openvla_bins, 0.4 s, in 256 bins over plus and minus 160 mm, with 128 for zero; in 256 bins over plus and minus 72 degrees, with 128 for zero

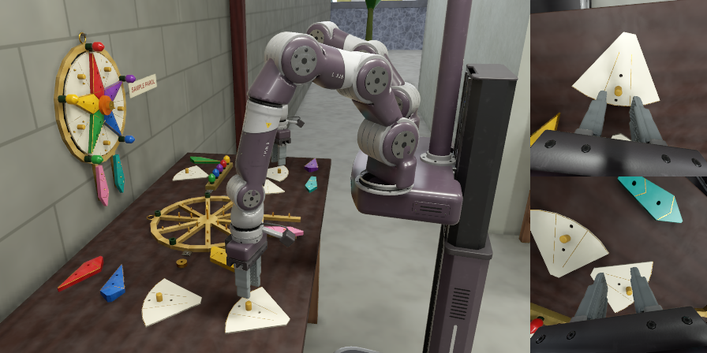R 48 -59 1601, 2 93 36, 52 30 -80, 36. L -36 238 947, 1 93 37, -44 34 -83, 36. Base. Camera 642, -2 -93 -37

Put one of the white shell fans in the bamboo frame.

131 108 200 129 182 150 97 128 128 128 128 128 128 97 128 128 128
